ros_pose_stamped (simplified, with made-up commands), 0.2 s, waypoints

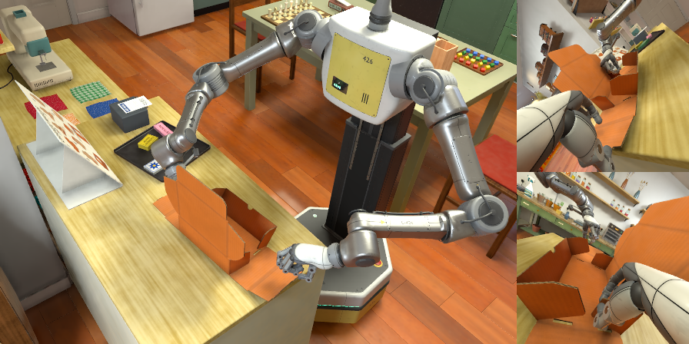R 690 -93 39, -3 27 -96, 26 93 25, 0, tips 19 44 122, 20 60 123, 7 49 67, -11 47 59. L 626 246 42, 30 -22 -93, -49 80 -35, 27, tips 15 -20 123, 17 -80 124, 7 -47 80, -11 -44 72. Camera 1231 710 1096, -52 -53 -67, -74 68 4
right_pose: {position: {x: 0.6902, y: -0.0933, z: 0.0391}, orientation: {x: -0.129, y: -0.982, z: -0.132, w: 0.033}}
right_gripper: {position: 0.0000}
right_thumb: {thumb_x: 0.0186, thumb_y: 0.0436, thumb_z: 0.1218}
right_index: {index_x: 0.0204, index_y: 0.0596, index_z: 0.1233}
right_middle: {middle_x: 0.0067, middle_y: 0.0491, middle_z: 0.0667}
right_ring: {ring_x: -0.0110, ring_y: 0.0470, ring_z: 0.0587}
left_pose: {position: {x: 0.6257, y: 0.2455, z: 0.0425}, orientation: {x: -0.280, y: 0.941, z: -0.153, w: 0.115}}
left_gripper: {position: 0.0270}
left_thumb: {thumb_x: 0.0147, thumb_y: -0.0205, thumb_z: 0.1226}
left_index: {index_x: 0.0166, index_y: -0.0801, index_z: 0.1239}
left_middle: {middle_x: 0.0065, middle_y: -0.0472, middle_z: 0.0802}
left_ring: {ring_x: -0.0110, ring_y: -0.0439, ring_z: 0.0717}

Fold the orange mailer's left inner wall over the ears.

right_pose: {position: {x: 0.6866, y: -0.0933, z: 0.0242}, orientation: {x: -0.129, y: -0.981, z: -0.132, w: 0.053}}
right_gripper: {position: 0.0006}
right_thumb: {thumb_x: 0.0195, thumb_y: 0.0576, thumb_z: 0.1158}
right_index: {index_x: 0.0221, index_y: 0.0467, index_z: 0.1148}
right_middle: {middle_x: 0.0067, middle_y: 0.0490, middle_z: 0.0679}
right_ring: {ring_x: -0.0108, ring_y: 0.0463, ring_z: 0.0598}
left_pose: {position: {x: 0.6273, y: 0.2375, z: 0.0628}, orientation: {x: -0.280, y: 0.934, z: -0.185, w: 0.122}}
left_gripper: {position: 0.0255}
left_thumb: {thumb_x: 0.0147, thumb_y: -0.0224, thumb_z: 0.1216}
left_index: {index_x: 0.0167, index_y: -0.0799, index_z: 0.1239}
left_middle: {middle_x: 0.0066, middle_y: -0.0472, middle_z: 0.0810}
left_ring: {ring_x: -0.0110, ring_y: -0.0439, ring_z: 0.0718}
